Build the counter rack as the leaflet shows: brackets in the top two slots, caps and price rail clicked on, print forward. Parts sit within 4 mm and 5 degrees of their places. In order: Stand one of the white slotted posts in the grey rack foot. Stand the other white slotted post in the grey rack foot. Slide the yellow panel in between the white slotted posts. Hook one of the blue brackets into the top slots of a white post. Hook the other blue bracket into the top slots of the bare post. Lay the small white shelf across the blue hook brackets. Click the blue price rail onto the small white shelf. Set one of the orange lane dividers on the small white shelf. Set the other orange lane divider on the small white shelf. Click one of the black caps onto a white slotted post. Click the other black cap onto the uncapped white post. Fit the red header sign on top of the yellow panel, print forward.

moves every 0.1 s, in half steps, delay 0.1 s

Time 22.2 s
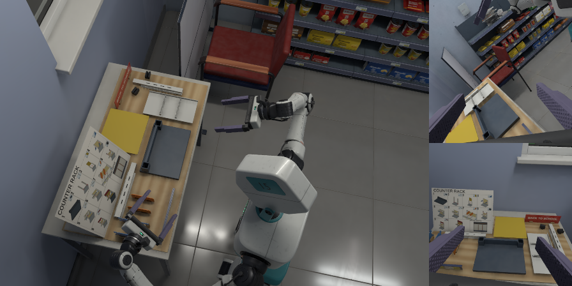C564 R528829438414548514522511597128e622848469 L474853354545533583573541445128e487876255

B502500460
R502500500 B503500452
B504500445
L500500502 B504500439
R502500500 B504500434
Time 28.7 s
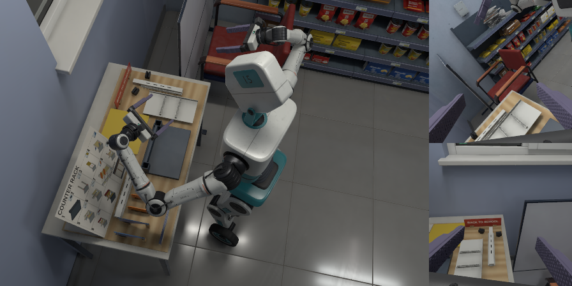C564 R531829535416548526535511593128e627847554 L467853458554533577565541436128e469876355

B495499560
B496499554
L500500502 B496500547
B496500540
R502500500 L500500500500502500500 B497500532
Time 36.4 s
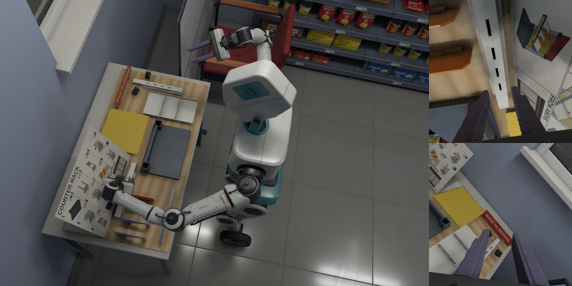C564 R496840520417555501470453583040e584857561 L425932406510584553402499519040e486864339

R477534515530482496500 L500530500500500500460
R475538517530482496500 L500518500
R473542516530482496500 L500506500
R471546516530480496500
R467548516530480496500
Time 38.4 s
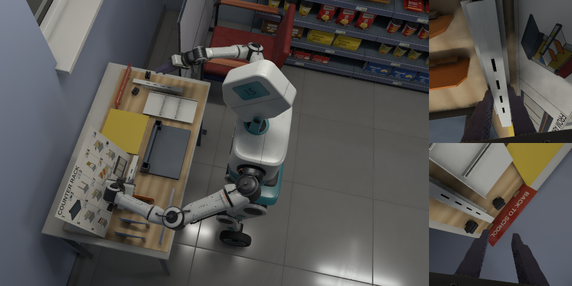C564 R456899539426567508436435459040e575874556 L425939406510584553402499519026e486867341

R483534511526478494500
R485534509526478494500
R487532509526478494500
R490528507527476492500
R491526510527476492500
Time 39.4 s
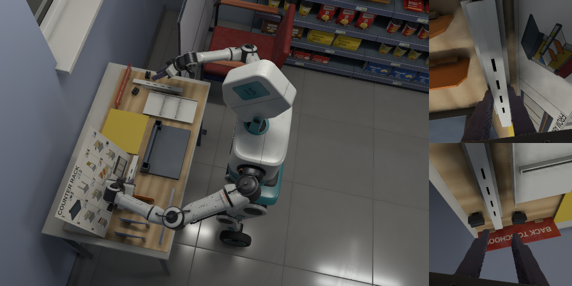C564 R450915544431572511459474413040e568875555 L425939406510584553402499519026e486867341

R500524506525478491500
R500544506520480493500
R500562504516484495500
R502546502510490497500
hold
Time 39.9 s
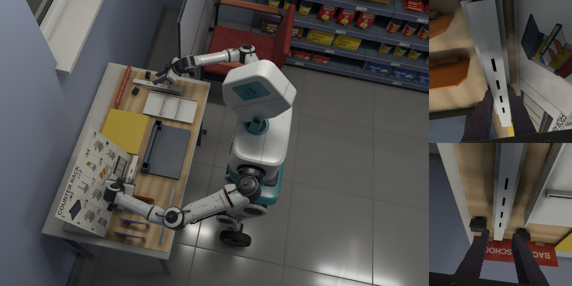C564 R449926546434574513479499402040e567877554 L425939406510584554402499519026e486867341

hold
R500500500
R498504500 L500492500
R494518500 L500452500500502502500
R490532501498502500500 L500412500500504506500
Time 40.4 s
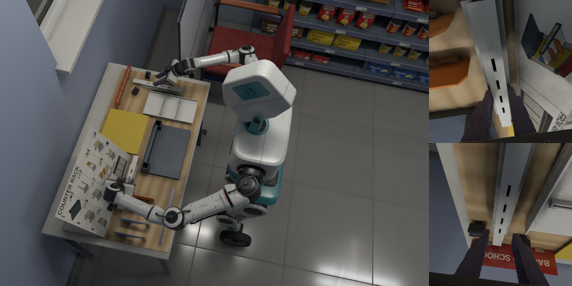C564 R449929546434574514480500402040e567877554 L425939406510584553402500519026e486867341

R494536504 L502414502501508516500
R498530502e498518492 L504438502500514526500
R500528500e500518492 L504454502500518530500
R500524500500500500460 L504460504498518532500
R500514500 L506464506496518532500
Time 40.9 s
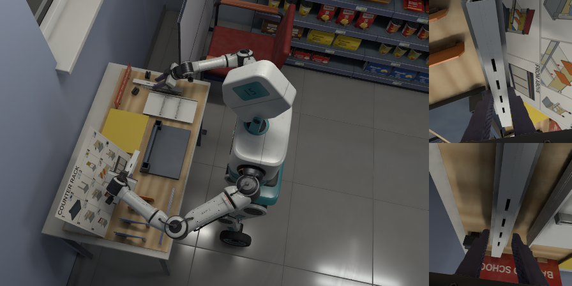C564 R448938546435575513479499402040e565881551 L426920407498586552407479530026e489858331

R500506500 L508464506496520532500
L508466506496520530500
L510470509494518530500
L509472511492518532500
L511472513490518531500
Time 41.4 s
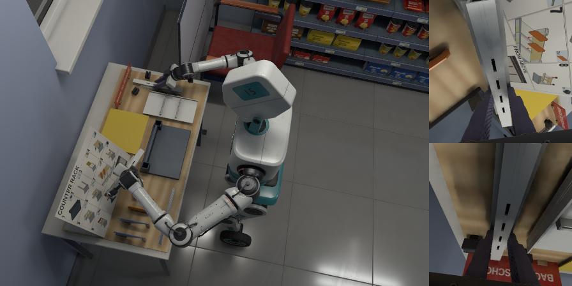C564 R448939546435575513480499402026e565882551 L428911409480585548424456547026e493855323

L513476513490518529500
L515478515488518529500
L519482519488518529500
L521486521486518529500
L523492521486518527500
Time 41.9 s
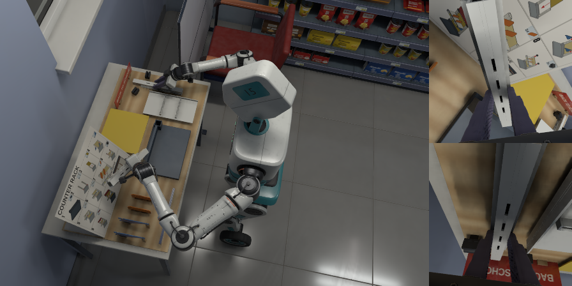C564 R448939546435575513480500402026e565882551 L432906413463583543448444564026e495852319

L523492523484518527500
L523494521482516529500
L523496519482516527500
L523502515478516525500
L523506513475516525500
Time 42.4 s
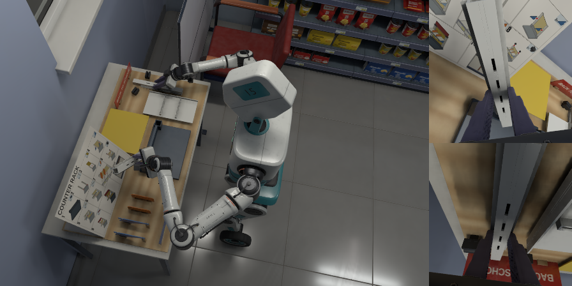C564 R448939546435575513480500402026e565882551 L437902419447575539475443578026e494851320

L522510507471516524500
L520514503469516522500
L518516499465514520500
L516514497465512518500
L514512495463512518500e478486539
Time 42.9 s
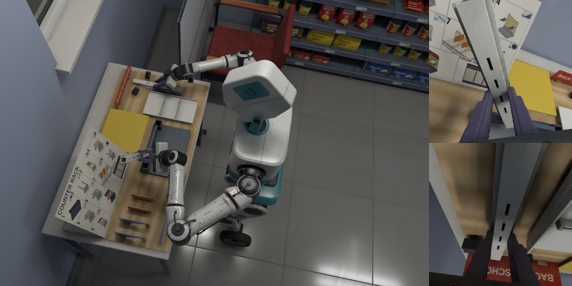C564 R448939546435574513480499402026e565882551 L442899423432566533500456590028e491852325

L512510493461512520500e478486541
R500500500 L513510491461510520500e477486543
L513510489461508520500e479492545
L511510487459506518500e479494547
L509516486461506516500e481492549
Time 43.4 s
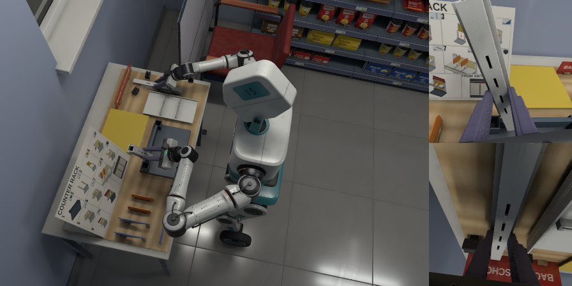C564 R448939546435574513479499402026e565882551 L446895423421556524516481597027e487849332

L505540488471504508500e488508535
L503556490482502501500e493516524
Re500500500 L501558488e495516516
L497558486
hold
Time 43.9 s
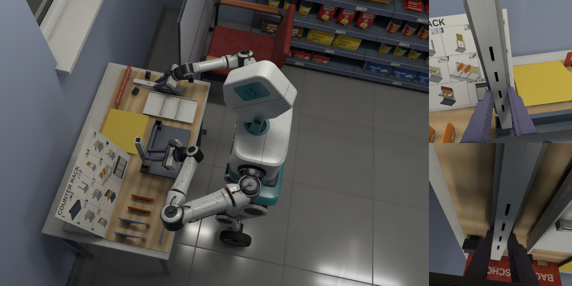C564 R448939546435574513479499402026e565883551 L447898423416551520521496598026e484850338

hold
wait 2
R496500500
R494500502
hold
hold
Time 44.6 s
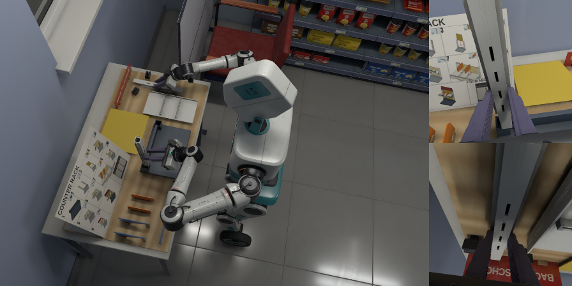C564 R448939546435574513479499402026e565882551 L447898423416551520521496598026e484850338

hold
R498454498498502500500 L497518490
R498416498496506502500 L497502490492496494500
R498428498488514503500 L499490490494496502500
R502466496480522507500 L498482494497498512500
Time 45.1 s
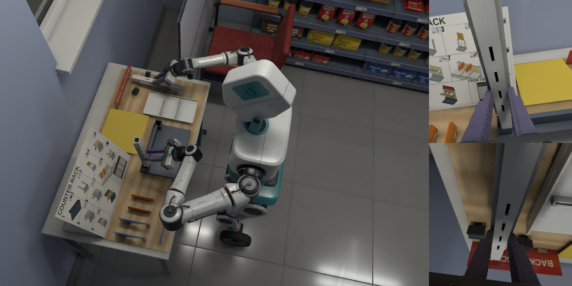C564 R447928546435575514476497403026e565879552 L447898422417553518520498598026e484849339

R502486496477526509500 L498484500501498512500
R502492494478526507500
R500494492476526507500
R503492490476526507500
R505490486478526507500 L500498498500500502500
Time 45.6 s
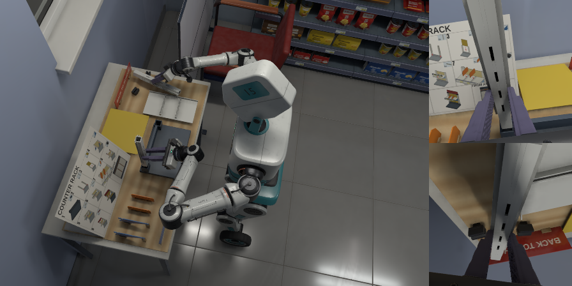C564 R448925545434574513456476413026e565880552 L446896422414548517519499598026e483849340

R503488484477526509500
R503488482476526507500
R503486480476526507500
R503484478476526507500
R504484474476526507500e497524486
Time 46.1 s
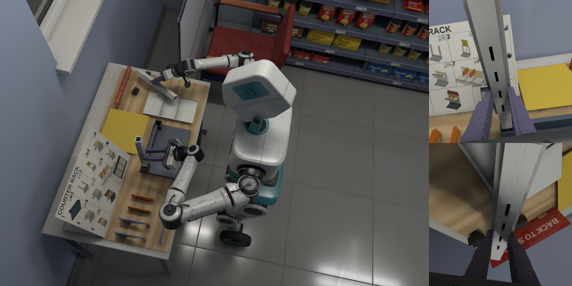C564 R449922540433573514437454438026e566884550 L446896422414548517519500598026e483849340

R504484472476526507500
R504480468477524509500
R504478466477524509500
R506478462476526507500
R506474458476526507500
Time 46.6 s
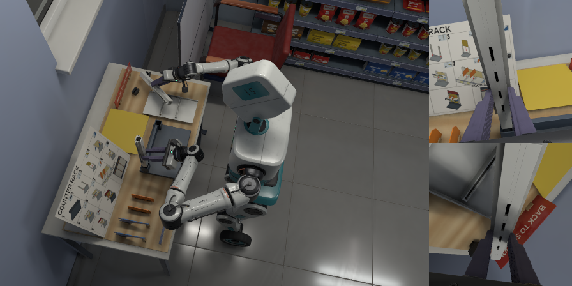C564 R450917532432572514429438467026e564889546 L446896422414548517519500598026e483849340

R505472454476526507500
R505470452476524507500
R505468448476524507500
R507468444475526509500
R508466438475526509500
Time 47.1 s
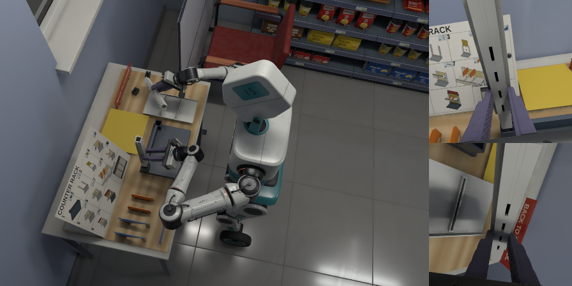C564 R451911520432572514427431497026e559895540 L446896422414548517519500598026e483849340

R508464438476524507500
R506462438476524507500e459502474
R505466442476524507500e463488490
R507468446473524508500e466482496
R507472450473524508500e468486492
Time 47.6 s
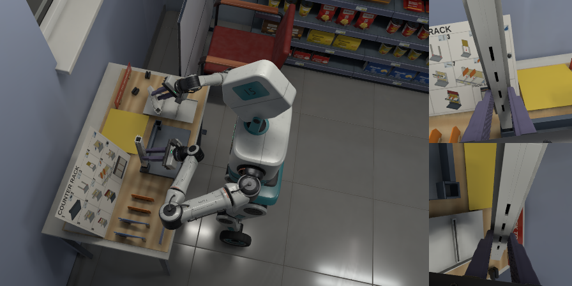C564 R453901504431570515435430530026e548897532 L446896422414548517519500598026e483849340

R507474454476524507500e467488486
R506476458476524507500e469490484
R506478460473524508500e473490486
R506480466473524508500e477490489
R506482468474524506500e477490487
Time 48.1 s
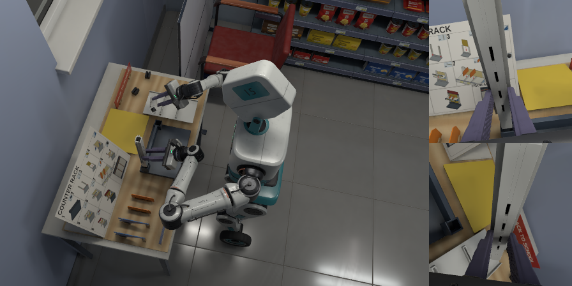C564 R455895492429569514451438561026e539894529 L446896422414548517519500598026e483849340

R506482472476526507500e479490489
R505484476475526509500e481490491
R505488478473524508500e486490495
R505490480474524506500e488492495
R505490484476524507500e488492495
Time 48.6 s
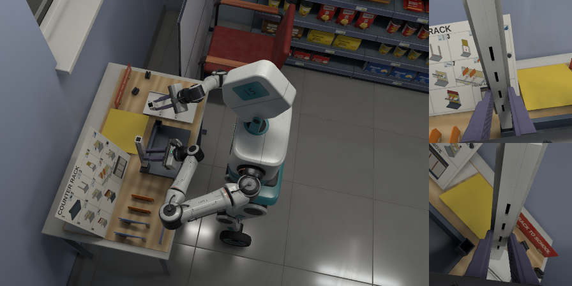C564 R456891484428568514474455586026e534891526 L446896422414548517519500598026e483849340

R505492486476524507500e490492497
R505494488473524508500e494492502
R504494492473524508500e496492504
R504498494476524507500e498494504
R504498496476524507500e500494504
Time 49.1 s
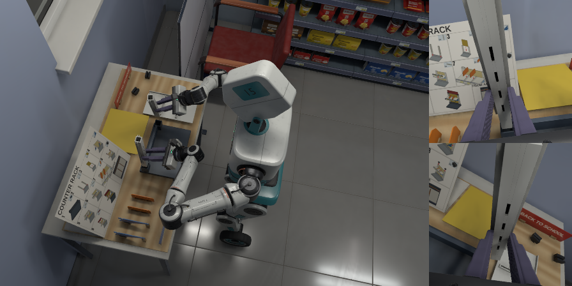C564 R457889481428568514495475597026e532889526 L446896422414548517519500598026e483849340

R504498498476524507500e502494508
R504502500476522507500e503496510
R504520502482518507500e513498517
R504536502488512503500e519500521
R502528500e513500515
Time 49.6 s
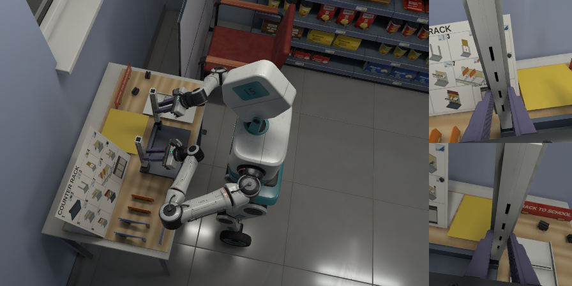C564 R458893481427567515518498598026e533888528 L446896422414548517519500598026e483849340

hold
hold
R502498500500500502500
hold
hold
